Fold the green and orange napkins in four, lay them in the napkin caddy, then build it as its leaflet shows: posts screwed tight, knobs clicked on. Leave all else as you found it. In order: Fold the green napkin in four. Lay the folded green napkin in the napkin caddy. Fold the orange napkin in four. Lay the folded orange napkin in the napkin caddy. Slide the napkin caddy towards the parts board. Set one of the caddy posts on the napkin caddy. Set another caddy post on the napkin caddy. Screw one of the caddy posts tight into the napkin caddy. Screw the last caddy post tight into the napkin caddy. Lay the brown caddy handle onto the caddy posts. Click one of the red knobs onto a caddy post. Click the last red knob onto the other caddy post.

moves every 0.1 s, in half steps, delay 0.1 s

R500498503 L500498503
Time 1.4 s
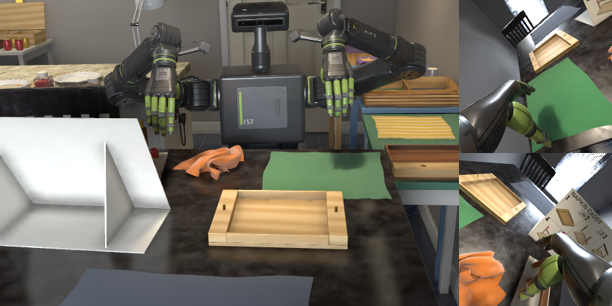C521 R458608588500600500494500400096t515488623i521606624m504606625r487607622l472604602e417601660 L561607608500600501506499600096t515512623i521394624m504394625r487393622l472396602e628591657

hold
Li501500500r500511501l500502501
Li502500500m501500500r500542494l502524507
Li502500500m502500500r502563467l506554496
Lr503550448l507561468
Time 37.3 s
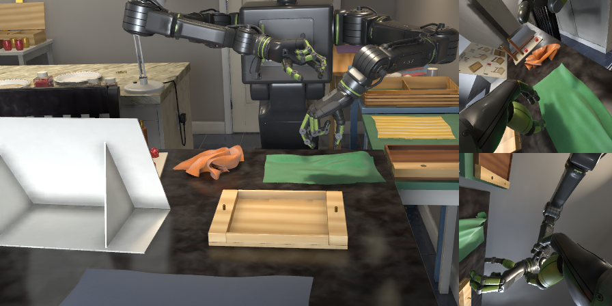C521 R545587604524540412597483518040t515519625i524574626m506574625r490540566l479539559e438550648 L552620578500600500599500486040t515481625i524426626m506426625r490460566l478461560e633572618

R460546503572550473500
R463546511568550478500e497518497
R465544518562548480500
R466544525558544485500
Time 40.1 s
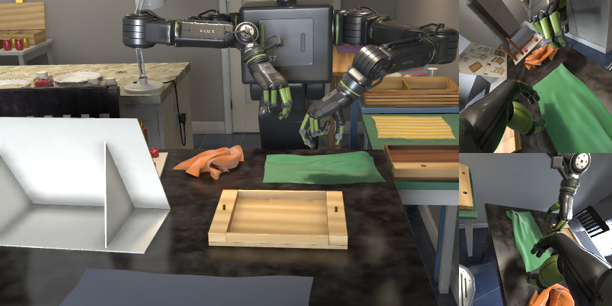C521 R528615621500600500560500420040t515519625i524574626m506574625r490540566l479539559e437559646 L552620579500600500599500486040t515481625i524426626m506426625r490460566l478461560e634572618

R537512483499468499500 L500504508
R534512483500468500500 L500504508
R534512483500468500500 L500504508
R534512483499468499500 L500504508
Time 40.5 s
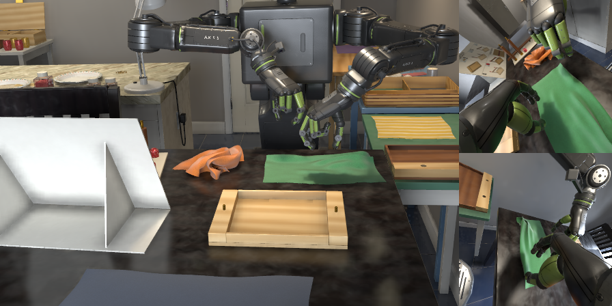C521 R534618617500600500575500434040t515519625i524574626m506574625r490540566l479539559e441561643 L552621579500600500599500486040t515481625i524426626m506426625r490460566l478461560e634573619

R534512483499468499500 L499504507
R535514482500468500500 L499504507
R537516480500468500500 L499506510
R537518480499468499500 L500510511
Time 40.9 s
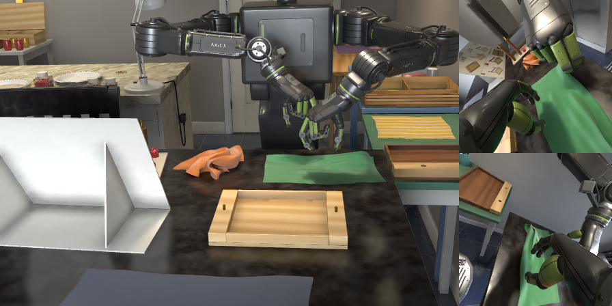C521 R543621612500600500590501457040t515519625i524574626m506574625r490540566l479539559e449564637 L552623581500600500599500486040t515481625i524426626m506426625r490460566l478461560e635574619

R540520477499468499500 L499514513
R544524476499470499500 L497518514
R540524477500474500500 L497518514
R530518482500480500500 L499514513
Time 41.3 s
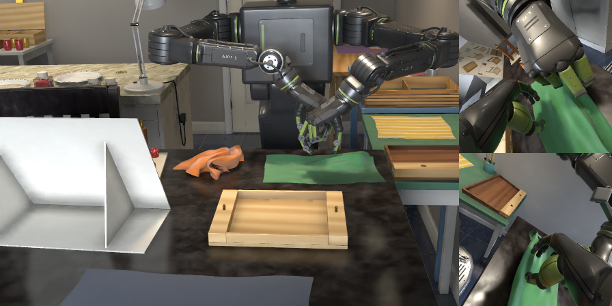C521 R552627607500600500598500478040t515519625i524574626m506574625r490540566l479539559e458570632 L552627583500600500599500486040t515481625i524426626m506426625r490460566l478461560e636576620

R517508492499488499500 L499508507
hold
R497498503
hold
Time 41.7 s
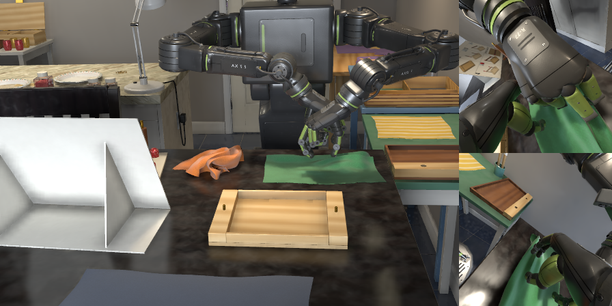C521 R556629605500600500599500486040t515519625i524574626m506574625r490540566l479539559e461572631 L552629584500600500599500486040t515481625i524426626m506426625r490460566l478461560e636576620

hold
hold
R493526499489500503500t500498500i500502500m500501500e500500500 L499524504t500501500i500499500m500499500
R489550494480500503500e494506503 L496548507e492520497
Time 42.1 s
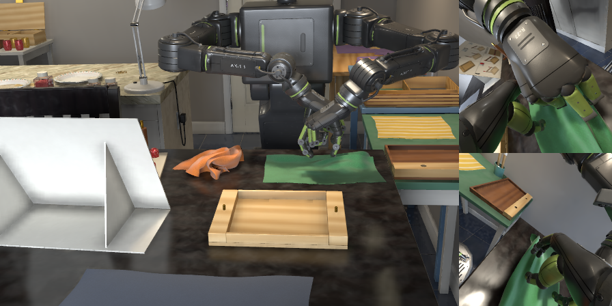C521 R555629604500600499599500486040t515519625i524574626m506574625r490540566l479539559e461572631 L552629584500600500599500486040t515481625i524426626m506426625r490460566l478461560e636577620

R492548497484500501500m500501500 L496548507i500499500m500499500
R497532500 L496528501
R497530503 L500528503
R497526503 L501522501
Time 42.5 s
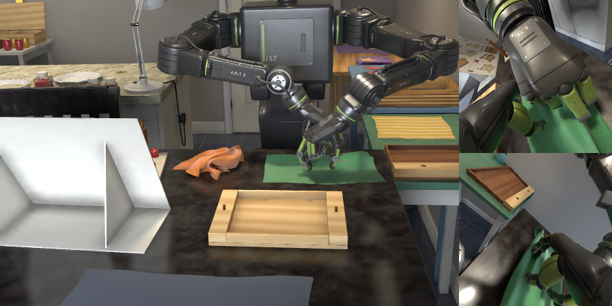C521 R554639603499600490599500486043t515518625i524576626m506575625r490540566l479539559e460574631 L551638584500600501599500486042t515482625i524425626m506425625r490460566l478461560e635580620

R499516504 L500514503
L500504503499502499500
R499502501 Li500499500m500499500
L499504501
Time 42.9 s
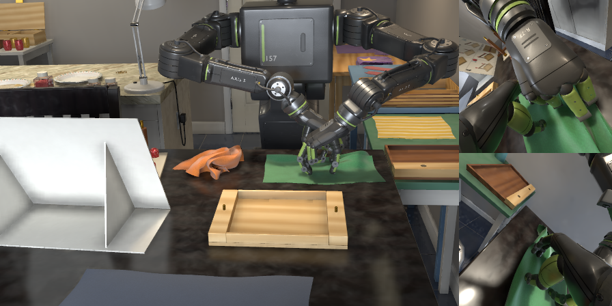C521 R554642603499599490599500486043t515517625i524575626m506575625r490540566l479539559e460576631 L551640584500600500599500485042t515482625i524425625m506425625r490460566l478461560e635582620

Rt500506500i500495500m500495500 Lt500494499i500505500m500504500
R499504501 Li500504500
R499506501t500506500i500494500m500495500 Lt500494500i500504500m500504500
R497508503t500506500i500494500m500495500 Li500505500m500505500
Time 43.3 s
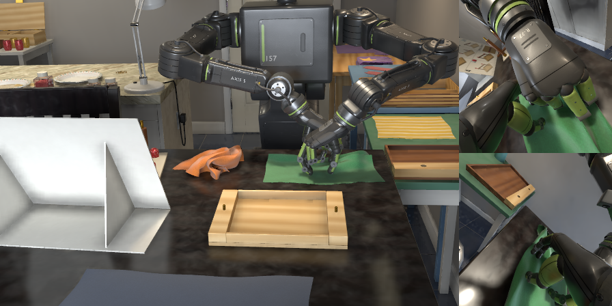C521 R554642603499599490599499486034t514522625i524572626m506571625r490540566l479539559e461576631 L551640584500600500599500485034t515477624i524428625m506428625r490460566l478461560e635582620

Rt501506500i500494500m500495500 Lt500497500
Rt501506500i500494500m500495500 Lt500496500i500504500m500505500
Rt501506500i500493500m500495500 Lt500495500i500505500m500505500
Rt501506500i500493500m500495500 Lm500505500
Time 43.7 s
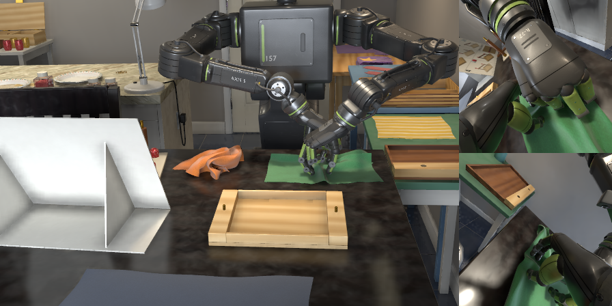C521 R554642603499599490599499486023t515528625i524567626m506564625r490540566l479539559e461576631 L551640584500600500599500485025t515473624i524432625m506434625r490460566l478461560e635582620

Rt500506500i500493500m500495500 Lt500495500i500505500m500505500
Rt500506500m500495500 Lt500495500i500505500m500505500
Rt500506499i500499499m500495500 Lt500495500i500505500m500505500
R494508503t500507499m500495499 Lt500495500i500505500m500505500
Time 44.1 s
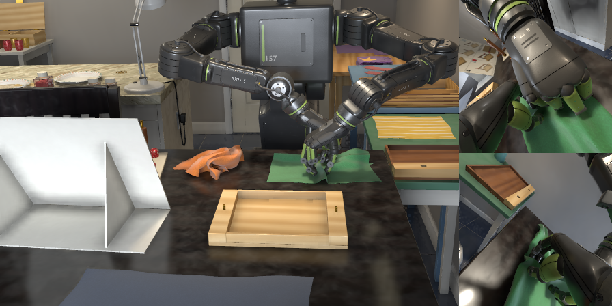C521 R554642603500599490599499486010t515534625i524561626m506558626r490540566l479539559e461577631 L551640584500600500599500485014t515468625i524438625m506440625r490460566l478461560e635582620

Rm500494500 Lt500495500i500505500m500505500
Rt500505500m500495500 Lt500494500i500505500m500505500
Rt501505500i500501500m500495500 Lt500494500i500505500m500506500
Rt501506499m500493499 L500504503500500500500t500493499i500506500m500506499
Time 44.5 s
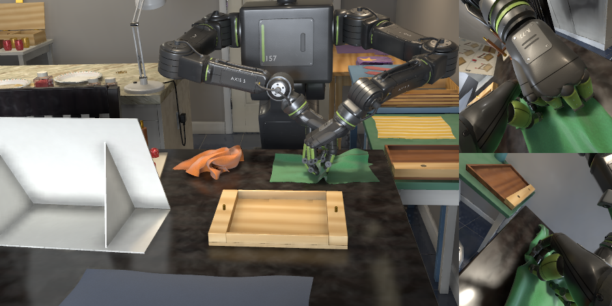C521 R554642603499599490599499486006t514538625i524562625m507555627r490540566l479539559e461576631 L551640584500600500599500485005t514464625i524443626m507444626r490460566l478461560e635582620

Rt501509497i499497499m499494497 Lt501498499i499506500m500507499
Rt502522491i498490497m498487493r500500498l500501498 Li499507499m500502499
R497506503t504533484i497484495m498482489r500500497l501500497 Li499508498
R497498503t505534482i498486495m499480489r500500497l501500497 L501498501t501490497i499505498m499505497
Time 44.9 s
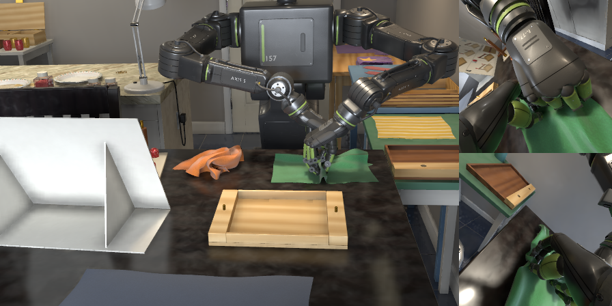C521 R554642603499599490599500486000t515541624i523556623m505555626r490540564l479539558e461576631 L551640584500600500599500485003t515465625i524448626m507446626r490460566l478461560e635582620

R497488503t505533483r500500497l501501498 L501490501t502478493i497509496m499511495r500500497l500500498
R497476503r500500497l501501498 L499478501t504468485i495514493m498516491l501500497
R496464504l500500498 L496466501t504466483i495517492m498517490r500500497
R494460503r500500497l500500498 L493462501r500500497l501499497
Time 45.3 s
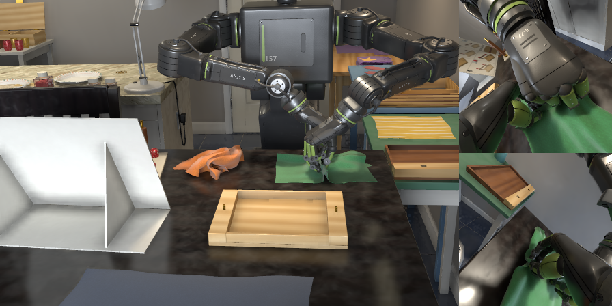C521 R553638603499599490599500486000t517542624i523556624m505551625r490540561l479540555e460574631 L551637584500600500599500485000t515461624i521447626m507449625r490460563l479461557e635580620

R494460503l500500498 L493462499r500500497
R494460503r500501497l500501498 L493462499r500500497l500500498
R493464501l500501498e493476501 L494464500m499513492r500500497l500500498
R496468501 L494470500l500500498
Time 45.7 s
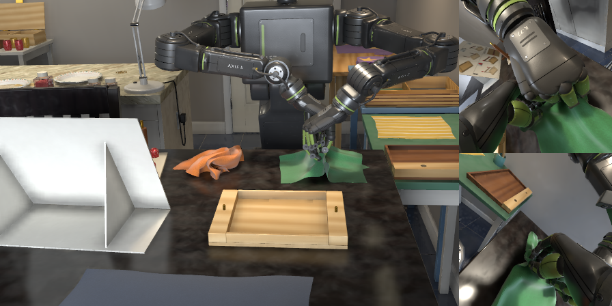C521 R552631603499599490599500486000t517543624i523556624m505551625r490541558l478541552e459571632 L550630584500600500599500485000t517460624i524447626m506452624r490460560l479460554e635578619

R497474503r500501499l500501499 L497476500r500499497l500499498
R497484503 L499486501l500499498
Rr500501499 L499492501
Rr499501499 Lr499499499l500499499
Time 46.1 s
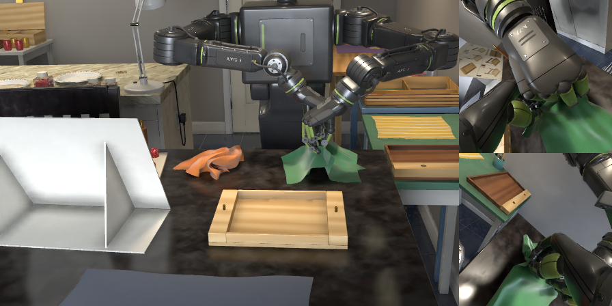C521 R552626602499600490599500486000t517543624i523556624m505551625r490542557l478542551e458567632 L550626584500600500599500485000t517460624i524447626m506452624r490459557l478459552e634576619

R500498503
Lr500498499
R499500504 L499502501
R499508504 L497508503
R499516504 L499514504e499498499
R499522504 L500520503e500500500
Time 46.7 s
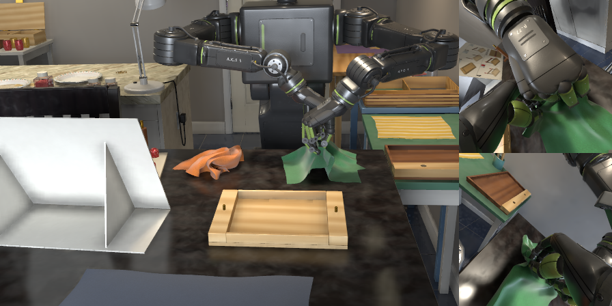C521 R552627602499600490599500486000t517543624i523556624m505551625r489542556l478542551e458568632 L550627584500600500599500485000t517460624i524447626m506452624r490457556l478458551e634576619

R500526506 L500522503e497512500
R500526506 L499522504
R500528506 L499524504
R499526504 L500526503
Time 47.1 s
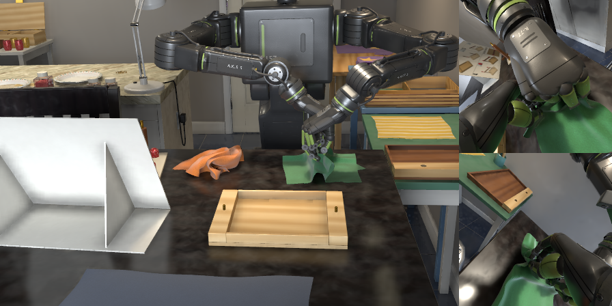C521 R552633603499599490599500486000t517543624i523556624m505551625r489542556l478542551e458571632 L550632584500600500599500485000t517460624i524447626m506452624r490457556l478458551e634577619

R499524504 L500522503
R499520504 L499518504
R499512504 L499510504
R499506504 L500504503
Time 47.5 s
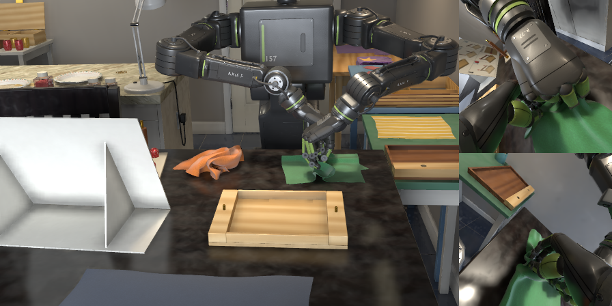C521 R552638603499600490599500486000t517543624i523556624m505551625r489542556l478542551e459574632 L550637584500600500599500485000t517460624i524447626m506452624r490457556l478458551e634580620

hold
L499500501
hold
Rt502527486i498491497m500487492 Lt502471486i496516493m499510494
Rt500510494i499501499m501500497r500499504l500500501 Lt500488494i499503497m500497498r499500503l500501501
Rt498486500i500513501m501516500r501498508l501498506 Lt498511500i500486500m500481501r500504505l501502505
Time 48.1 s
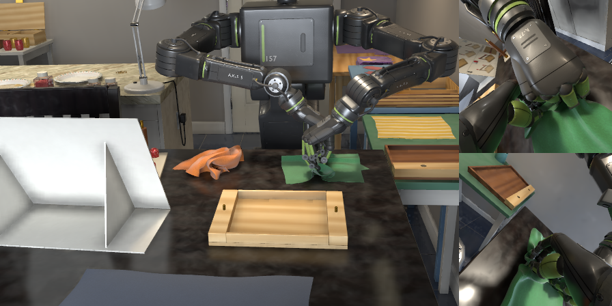C521 R552639603499599490599500486000t517543624i523556624m505551625r489542556l478542551e459575632 L550638584500600500599500485000t518460624i525447626m507452624r490457556l478458551e634581620

Rt498476501i501517501m501517500r500499506l501498507 Lt497521501i499481500m500476502r500503509l501502508
Rt498473502i501516502m501522501 Lt497524502i499480500m500478502
Rt499485501i500508501m500512501r500500502l500499503 Lt499514501i499489500m500489501
Rt500496500i500502500r500500502 Lt500504500m500497500
